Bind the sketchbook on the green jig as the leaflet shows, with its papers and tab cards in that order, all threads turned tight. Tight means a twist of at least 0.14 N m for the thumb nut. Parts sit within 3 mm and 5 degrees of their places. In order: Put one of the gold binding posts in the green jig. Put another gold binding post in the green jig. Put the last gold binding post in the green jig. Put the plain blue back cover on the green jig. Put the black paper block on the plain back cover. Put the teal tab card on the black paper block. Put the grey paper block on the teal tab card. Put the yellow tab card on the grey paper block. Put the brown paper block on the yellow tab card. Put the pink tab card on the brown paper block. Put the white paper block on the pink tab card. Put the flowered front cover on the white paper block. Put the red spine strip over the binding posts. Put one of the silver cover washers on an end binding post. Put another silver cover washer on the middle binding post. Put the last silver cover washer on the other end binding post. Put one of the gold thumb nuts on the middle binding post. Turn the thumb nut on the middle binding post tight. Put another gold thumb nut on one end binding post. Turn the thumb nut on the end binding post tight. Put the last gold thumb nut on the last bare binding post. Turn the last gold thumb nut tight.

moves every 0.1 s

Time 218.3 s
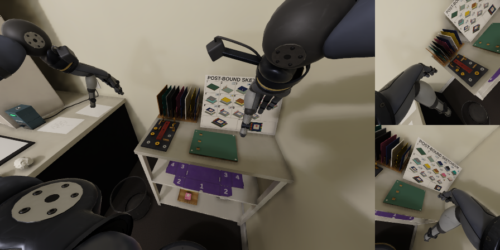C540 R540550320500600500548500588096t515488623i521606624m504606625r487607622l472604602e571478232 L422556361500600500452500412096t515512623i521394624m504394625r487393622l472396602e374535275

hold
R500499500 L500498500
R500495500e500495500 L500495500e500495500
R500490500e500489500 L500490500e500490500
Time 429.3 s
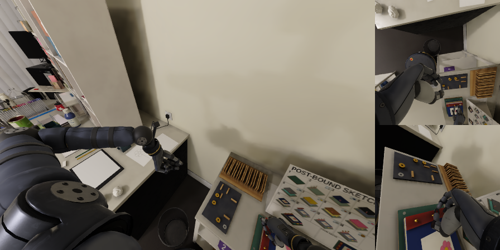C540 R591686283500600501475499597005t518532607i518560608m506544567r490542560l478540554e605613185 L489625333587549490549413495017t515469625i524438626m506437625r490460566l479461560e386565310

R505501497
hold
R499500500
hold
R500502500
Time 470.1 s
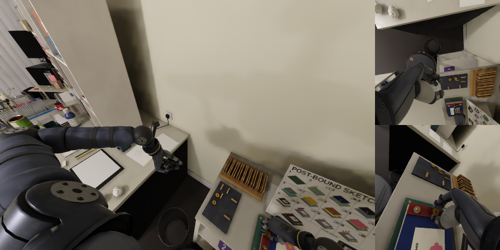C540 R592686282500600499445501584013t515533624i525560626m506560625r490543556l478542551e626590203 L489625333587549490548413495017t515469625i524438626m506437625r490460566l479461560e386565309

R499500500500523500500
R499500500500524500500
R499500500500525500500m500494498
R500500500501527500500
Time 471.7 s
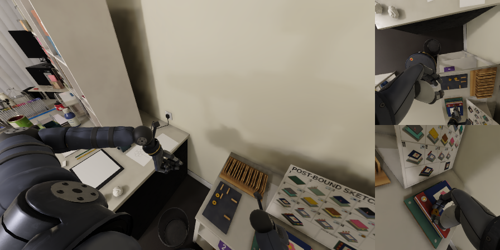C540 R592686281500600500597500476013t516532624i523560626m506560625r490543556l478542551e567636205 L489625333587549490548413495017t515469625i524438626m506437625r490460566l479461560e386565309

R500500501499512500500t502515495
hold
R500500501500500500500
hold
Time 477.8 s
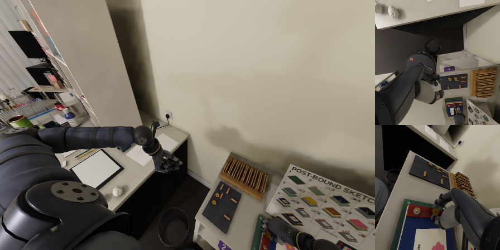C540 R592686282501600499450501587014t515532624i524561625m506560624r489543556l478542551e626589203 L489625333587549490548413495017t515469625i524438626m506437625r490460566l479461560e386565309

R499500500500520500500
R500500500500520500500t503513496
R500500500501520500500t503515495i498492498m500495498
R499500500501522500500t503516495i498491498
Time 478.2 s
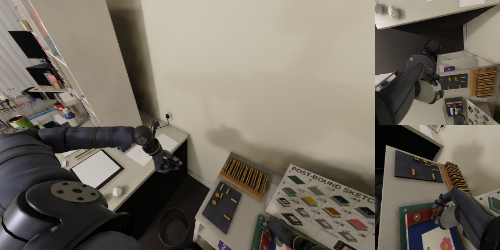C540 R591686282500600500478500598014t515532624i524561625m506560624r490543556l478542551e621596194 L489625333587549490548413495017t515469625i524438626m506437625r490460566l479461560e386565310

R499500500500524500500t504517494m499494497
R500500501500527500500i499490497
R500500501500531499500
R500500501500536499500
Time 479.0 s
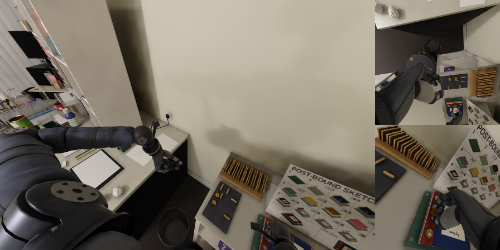C540 R592686282500600500569500572013t514532624i524560625m505560624r490543556l478542551e593623188 L489625333587549490548413495017t515469625i524438626m506437625r490460566l479461560e386565310

R500500502499552499500
R500500501499550499500e453525537
R500500502499547500500
R500500502499538500500
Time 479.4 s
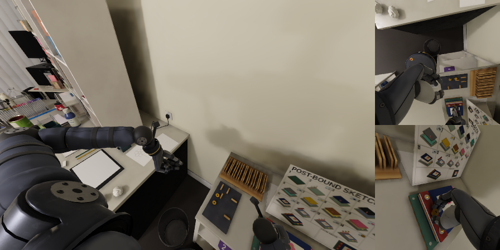C540 R592686282500600501600500496013t513531624i524560625m506559625r490543556l478542551e573634201 L489625333587549490548413495017t515469625i524438626m506437625r490460566l479461560e386565309

R500500501499527500500t507518494i498492497
R500500501499515500500
hold
hold
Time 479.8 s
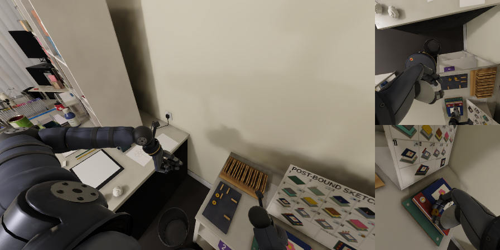C540 R592686281500600500595500470013t513532624i524560625m506560625r490543556l478542551e566636208 L489625333587549490548413495017t515469625i524438626m506437625r490460566l479461560e386565309

R500500502500498500500t505511497i499495498m500497498
R500500502500495500500t501502500i500499500m500499500
R500500501500489500500t500499500i500501500m500501500
R500500501500481501500t500498500i500503500m500503500e517496485
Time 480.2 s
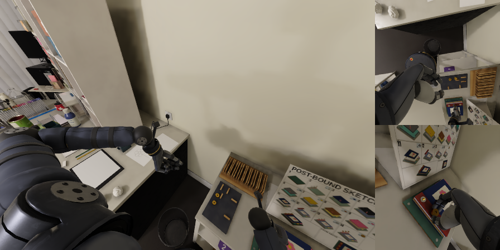C540 R592686282501600500597499477015t513530624i524561625m506560625r490543556l478542551e568636206 L489625333587549490548413495017t515469625i524438626m506437625r490460566l479461560e386565309

R500500501499468501500t500497500i500504500m500504500
R500500500499455500500
R499500499500448500500e549477462
R499500499500446501500
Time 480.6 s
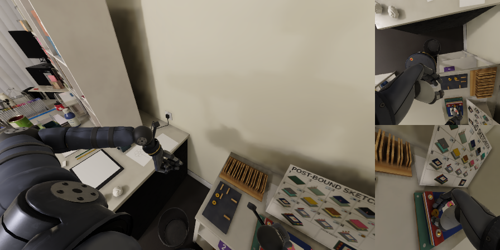C540 R592686282501600500593499537022t513527624i524564625m506564625r490543556l478542551e583630193 L489625333587549490548413495017t515469625i524438626m506437625r490460566l479461560e386565309

R499501499500445501500t501500500i500501500m500501500r500499502l500499501
R499501500500445501500m500502500r500498503l501498503e556457484
R499500500500447501500t502500500i500501500r501497505l501497504
R500500500499450501500m501501500r500499506l501499505
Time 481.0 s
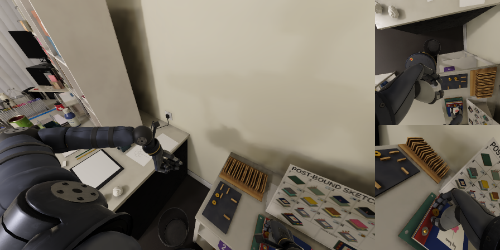C540 R591686282501600499536500593023t514527624i524565625m506566625r490541559l478540554e606613186 L489625333587549490548413495017t515469625i524438626m506437625r490460566l479461560e386565309

R501500500500456501500r500500504
R501499499500462501500r500501503l500500503
R501499499500467501500r500500502
R501500500500470501500r500500502l500500502
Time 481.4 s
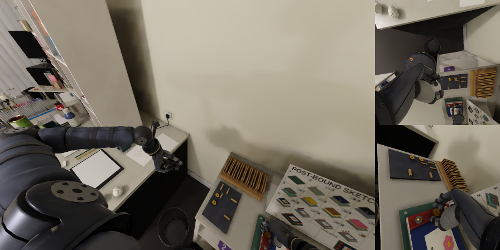C540 R591686281501600499478501598023t515527624i524566625m507566625r490541564l478539558e620598194 L489625333587549490548413495017t515469625i524438626m506437625r490460566l479461560e386565309

R501500501500474501500
R502499501500478501500r500499501
R502500500500479500500r500499501
R502500500500479500500
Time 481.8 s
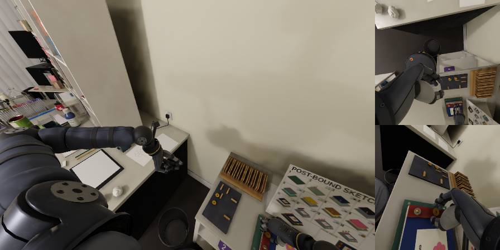C540 R591686281501600500445501583023t515527624i524566625m507566625r490540566l478539559e627588205 L489625333587549490548413495017t515469625i524438626m506437625r490460566l479461560e386565309

R500500500499478500500
R499499501500470500500
R499500501500461501500
R500500501500453501500
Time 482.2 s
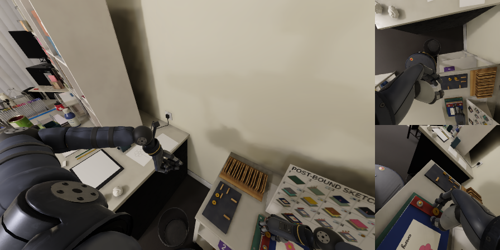C540 R592686282501600499414501551023t515527624i524566625m507566625r490540566l478539559e626591211 L489625333587549490548413495017t515469625i524438626m506437625r490460566l479461560e386565310

R499500500500447500500
R500499501500445500500
R500500501500445500500e487504547
R500500500499445499500
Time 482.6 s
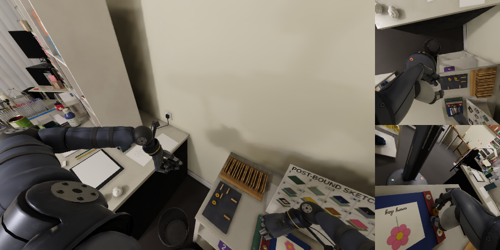C540 R591686282499600500404499473023t515527624i524566625m507566625r490540566l478539559e621595228 L489625333587549490549413495017t515469625i524438626m506437625r490460566l479461560e386565309

R501500500499445499500
R501500500500446499500e485498538
R501500500500450499500t500503500i499496500m500496500
R501500500500462499500t500504500i499495500
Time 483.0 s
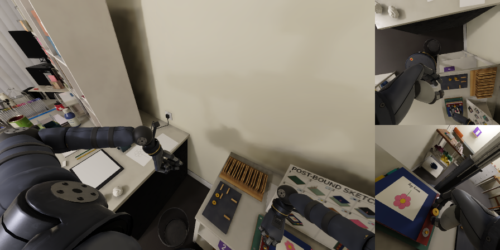C540 R591686282499600500444500417023t515527624i524566625m507566625r490540566l478539559e615594243 L489625333587549490548413495017t515469625i524438626m506437625r490460566l479461560e386565309

R500501500500476499500t500504500i500495500m500496500
R501500500500488499500t500504500i500496500m500496500
R501500500t500503499i500498499m500499499
Rt501510497i499495498m499496498r500501498l501500498
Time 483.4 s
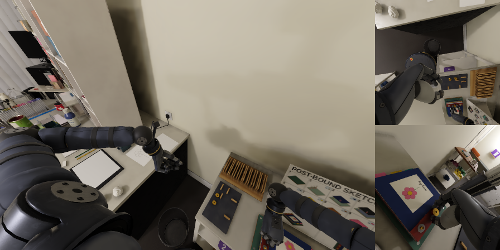C540 R591686282500600500473500404016t515530624i524561626m507562625r490540566l478539559e613594247 L489625333587549490548413495017t515469625i524438626m506437625r490460566l479461560e386565309

R500501500500500500500t502517495i498492497m499493497r500500497
R500500500t502517494i498491497l501500497
R500500500500501500500i498490497m500492497r500500497
R500500500500509500500t501517495i499490497r500500497l501500498
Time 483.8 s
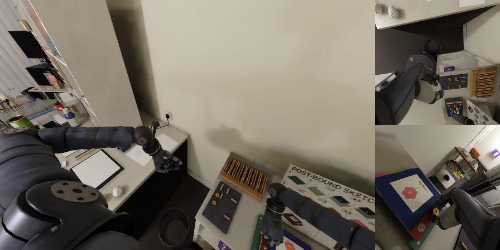C540 R592686282500600500473500404014t515532624i523561625m506561625r490540563l479539556e613594246 L489625333587549490548413495017t515469625i524438626m506437625r490460566l479461560e386565309

R500500500500519500500t501516495r500500497l500500498
R500500499500534500500r500500497l500500498e509500484
R500500500500548500500
R499500500501554500500t503516495i498493498m499491497r500501497l500501498
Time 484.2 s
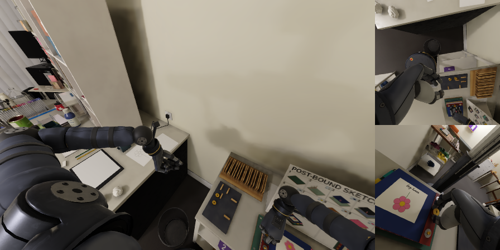C540 R592686282500600499431500428012t512533623i524559625m506562625r490540559l479540554e616594240 L489625333587549490548413495017t515469625i524438626m506437625r490460566l479461560e386565309

R499500500501556500500e516501458
R500500500501557500500t507516495m500491496l500501498
R500500500501557500500i498493497r499501498e514495453
R500500501501556500500
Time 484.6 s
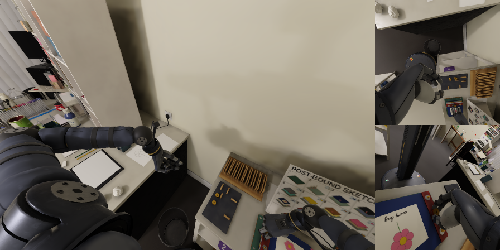C540 R591686282501600499400501495012t512533623i524559625m506561625r490541557l478541552e623594220 L489625333587549490548413494017t515469625i524438626m506437625r490460566l479461560e386565310

R500500501500553500500t507515495r500501499l500501499
R500499501501544500500e507490472
R501500501501536500500t507516495r500502499
R501500501501529500500
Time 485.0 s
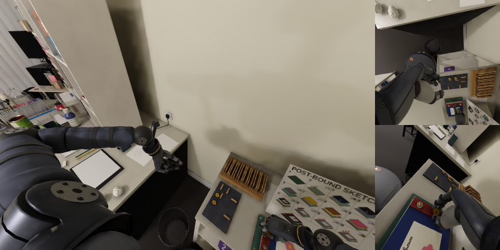C540 R591686282501600499422501562012t513533624i524559625m506561625r490542556l478542551e626590208 L489625333587549490548413495017t515469625i524438626m506437625r490460566l479461560e386565310

R501500501500524500500
R501500501500522500500
R500500501500521500500
R500500501500519500500t508516494i498492497
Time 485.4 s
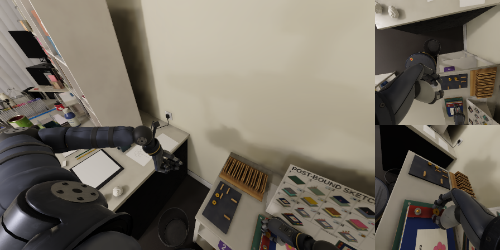C540 R591686281500600499452501588012t513533624i524559625m507561625r490543555l478542551e627588204 L489625333587549490548413495017t515469625i524438626m506437625r490460566l479461560e386565309

R500499501500518500500
R500499501501519500500
R501500501501520500500
R500499501500522500500
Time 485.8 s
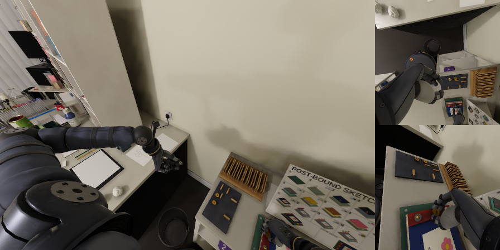C540 R591686282500600500478500598012t515532623i524559625m507561625r490543555l478542551e622596195 L489625333587549490548413495017t515469625i524438626m506437625r490460566l479461560e386565309

R500499501500524499500
R501500501500527499500
R501499501500532499500
R501499501500537499500
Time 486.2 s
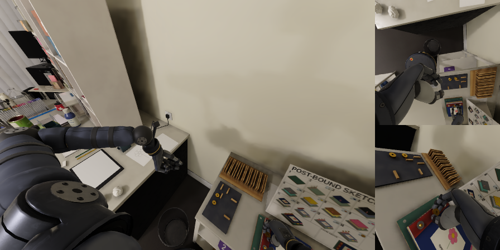C540 R591686282500600499519501598012t515532623i524559625m507561625r490543555l478542551e612607188 L489625333587549490548413495017t515469625i524438626m506437625r490460566l479461560e386565309

R501500501501542500500e464534496
R501499501501548499500
R501499501500552499500
R501500501500553499500e450536524
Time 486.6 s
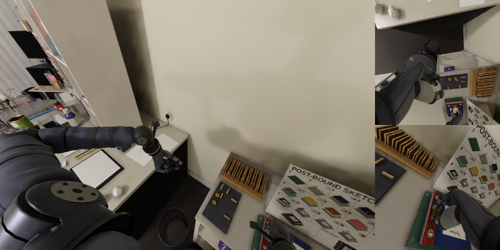C540 R591686282500600500578500563013t515532623i524559625m507561625r490543555l478542551e593623189 L489625333587549490548413495017t515469625i524438626m506437625r490460566l479461560e386565310

R501500500499552499500
R501500500499550499500
R501500500499547500500
R501499500500536500500e472510531
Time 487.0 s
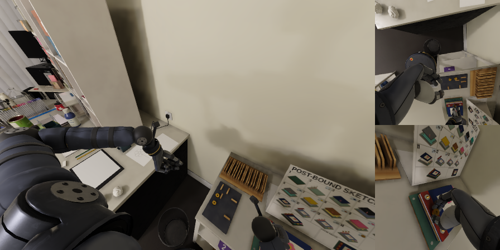C540 R591687282500600500600500493013t514532623i524559624m507561625r490543555l478542551e573634203 L489625333587549490548413495017t515469625i524438626m506437625r490460566l479461560e386565309

R500499499500525499500t508518495m499491496
R500500498499513499500
R500500498499504500500t501515495i498494498m499489495
hold
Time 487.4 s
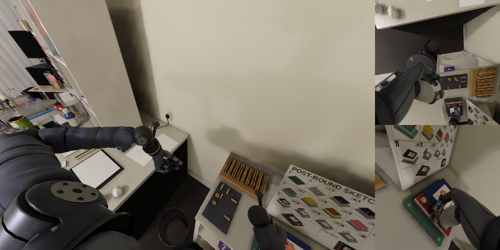C540 R591686282501600500595499469009t520535623i524557624m506562625r490543555l478542551e568636208 L489626333587549490548413495017t515469625i524438626m506437625r490460566l479461560e386565309

Rt499514495m500488495
R500500499500500500500
hold
Rt499515495i499496499
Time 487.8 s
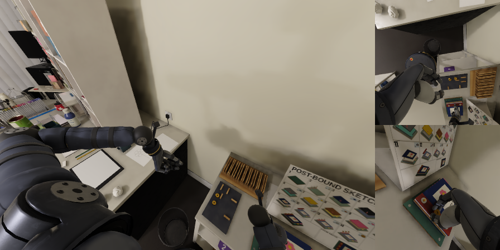C540 R591686282501600500595499469010t519534624i523556624m507562625r490543555l478542551e568636209 L489625333587549490548413495017t515469625i524438626m506437625r490460566l479461560e386565309

hold
R500500499500500500500
Rt498515495
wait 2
Rt498514495i499497499m499489495
R499500498499497500500t499507498i500499499m499494498
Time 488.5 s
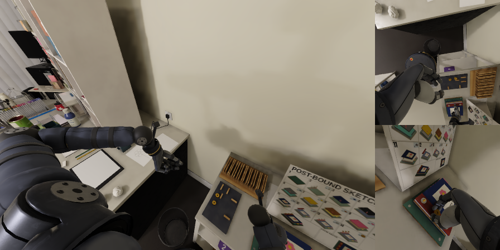C540 R592686283501600501595499468010t518534624i523556624m507562625r490543555l478542551e568636209 L489625333587549490548413495017t515469625i524438626m506437625r490460566l479461560e386565309

R499500497499493501500t501500500i500501500m501500500
R499500496499487501500t500498500i500501500m500502500
R499500497499480500500t499497500i500502500m500503500
R499501498500467500500t499497500i500503500m500504500
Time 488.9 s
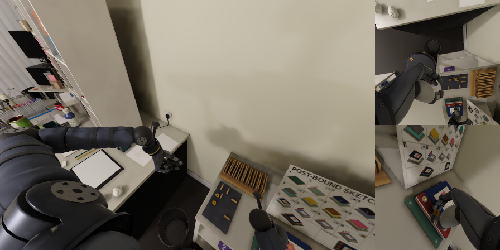C540 R592686282501600500599499484015t519531624i524559625m507564625r490543555l478542551e571635205 L489626333587549490548413495017t515469625i524438626m506437625r490460566l479461560e386565309

R499501498500454501500t499498500m500502500e540484463
R499500498500447501500t499498500
R498500498500444501500e554468466
R498501499500443501500
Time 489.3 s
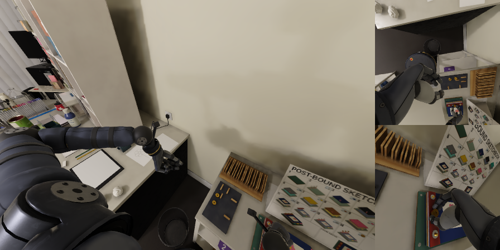C540 R592686282501600500589500545020t519528624i524561625m507566625r490543555l478542551e590626191 L489625333587549490548413495017t515469625i524438626m506437625r490460566l479461560e386565310

R498500499500443501500
R498500499500445501500t500501500e552454494
R498500498500448501500t500501500i500502500r500499501l500500501
R499500498500454501500t499500500i500503500r500498504l500498504
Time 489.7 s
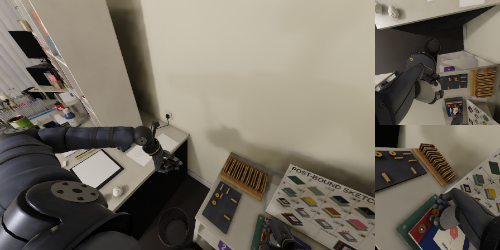C540 R591687282501600499528501596020t518528624i524561625m507566625r490543555l478542551e612608188 L489625333587549490548413495017t515469625i524438626m506437625r490460566l479461560e386565310

R499499498500461501500
R499499498500466501500t498500500m500501500r500500502l501499502
R500499498500470501500r500500501l501500501
R501500498500475501500t499500500i500501500r500500502l501500502
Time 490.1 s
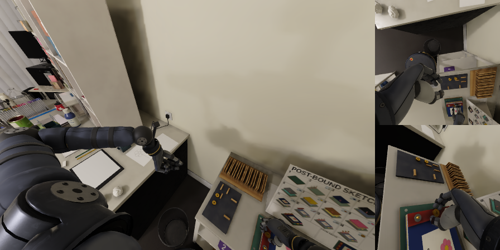C540 R591687282501600499467501595022t517528624i524564625m507566625r490542559l478540554e623594198 L489625333587549490548413495017t515469625i524438626m506437625r490460566l479461560e386565309

R501500498500479501500t499499500l500499503e516473529
R501500499500480501500i500502500r500500502l500499503
R502500499500481500500r500500502l500500502e504492514
R501500499500481500500r500500502l501500502
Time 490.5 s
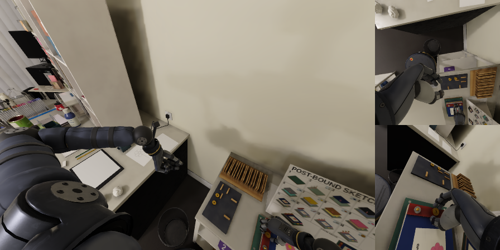C540 R592686282501600499443501582023t516528624i524566625m507566625r490541562l478539557e628586208 L489625333587549490548413495017t515469625i524438626m506437625r490460566l479461560e386565309

R499500499500474500500t499500500r500500502
R499499500500466501500r500500502
R499499500500457501500
R499500501500450500500r500499501
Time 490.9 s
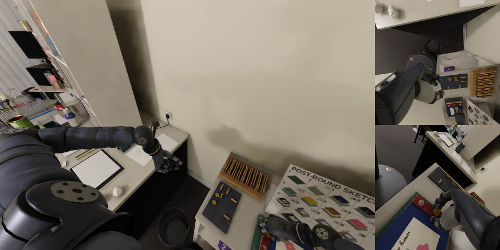C540 R591686282500600499413501550024t515527624i524566625m507566625r490541564l479539559e625591213 L489625333587549490548413494017t515469625i524438626m506437625r490460566l479461560e386565310

R500500501500446500500r500499501e490507543
R500500501500445500500l500500501
R500500501500445500500r500499501
R500500500499445499500r500500501e484500545
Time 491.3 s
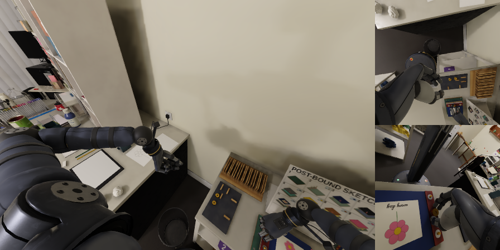C540 R591687282499600501407499462024t515527624i524566625m507566625r490540565l479539560e620594231 L489626333587549490549413495017t515469625i524438626m506437625r490460566l479461560e386565309

R501500500499446499500
R501500500500449499500t500503500i500499500m500497500
R501500500500460499500t500504500i500497500m500495500
R501500500500474499500t500504500e494496515
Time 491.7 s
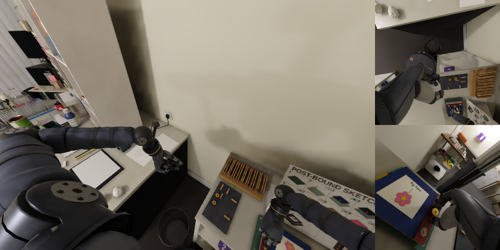C540 R591686281499600500456500410020t515529624i524565625m507564625r490540566l479539560e614594244 L489626333587549490548413495017t515469625i524438626m506437625r490460566l479461560e386565309

R501500500500487499500t500499500i500497500m500495500
Ri500497500
Ri500497501m499500500
Rt500501500i500501501m500499500
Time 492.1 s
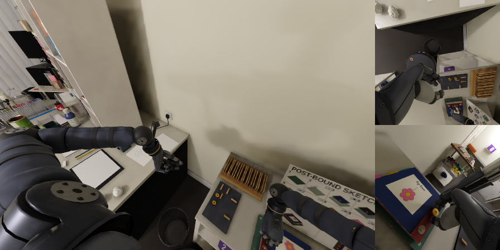C540 R591686282500600500467500406018t515528624i524562625m507561626r490540566l479539560e614593247 L489625333587549490548413495017t515469625i524438626m506437625r490460566l479461560e386565309

Rt500506499i500500499m500497499r500500499l500500499
R500501500500507500500t501509498i499498498m500495498r500500497l500500497
R500501500500517500500l501500497
R500500499500531500500t501509498i499497500m499494498r500500497
